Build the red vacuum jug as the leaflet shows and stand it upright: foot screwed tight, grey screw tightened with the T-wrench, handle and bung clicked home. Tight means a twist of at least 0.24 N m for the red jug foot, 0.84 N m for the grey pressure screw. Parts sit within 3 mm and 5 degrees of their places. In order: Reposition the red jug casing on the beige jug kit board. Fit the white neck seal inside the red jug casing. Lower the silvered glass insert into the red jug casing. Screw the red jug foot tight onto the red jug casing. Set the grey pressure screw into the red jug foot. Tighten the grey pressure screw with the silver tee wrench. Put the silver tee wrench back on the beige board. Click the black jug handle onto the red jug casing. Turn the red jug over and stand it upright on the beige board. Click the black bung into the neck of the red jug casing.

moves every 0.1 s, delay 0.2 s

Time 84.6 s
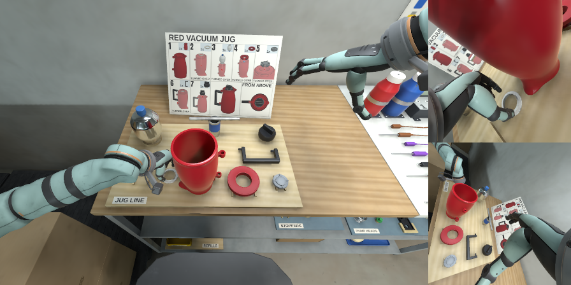C553 R552559318500600500430500571080t513468589i518610589m503611591e628536264 L466632321500600500458500409028t513488605i513433605m505463562e389592267 E500548

L500507499
L500504499
hold
hold
Lt500497500i500503500
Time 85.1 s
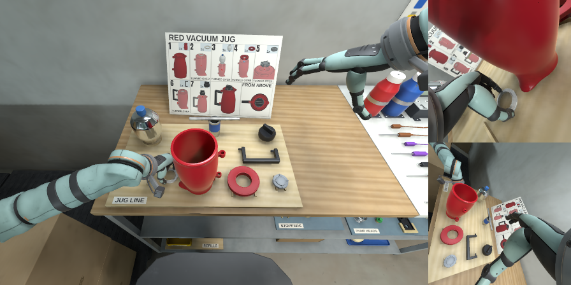C553 R552559318500600500430500571080t513468589i518610589m503611591e628536264 L466636322500600500458500409028t513488605i513433605m505463562e390594266 E500548

Lt500495500i500505500
Li500505500
Lt500495500i500505500
Lt500499500i500501500
Lt501495499i501506499m500500499
Lm500500497
Lt500494499
Lm500500497
Li500504500m500500497
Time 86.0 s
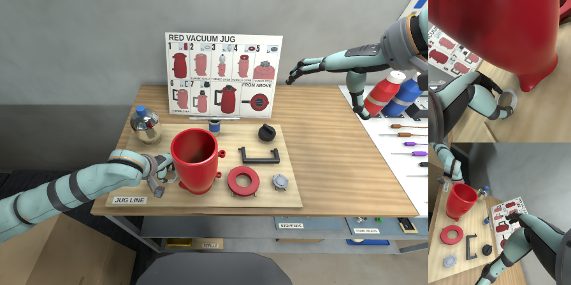C553 R552559318500600500430500571080t513468589i518610589m503611591e628536264 L466636322500600500458500409020t513483604i513438605m505463561e390594266 E500548

hold
L500498499t500497500i500504500m500500498
L500495499t500497500m500500498
L499491499t500496500i500504499
L499489499
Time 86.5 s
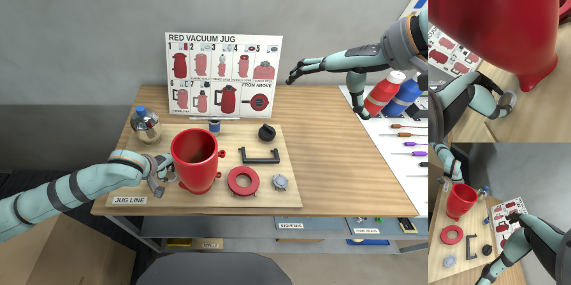C553 R552559318500600500430500571080t513468589i518610589m503611591e628536264 L466636321500600500458500409015t513480604i513442605m505463557e390594266 E500548

L500489499t500498500i500502500m500500501
L500490499i500501500m500500502
L500490499t500499500
L500493500m500500502
Lm500500502
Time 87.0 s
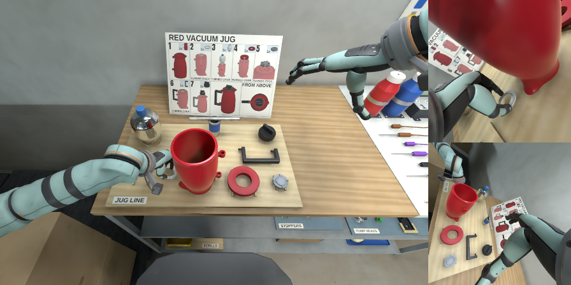C553 R552559318500600500430500571080t513468589i518610589m503611591e628536264 L466631321500600500458500409013t513478604i513443605m505463557e389592267 E500548

Lm500500502
hold
Lm500500501
Lm500500501
hold
Lm500500501
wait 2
L500487498500501500500
L500474498
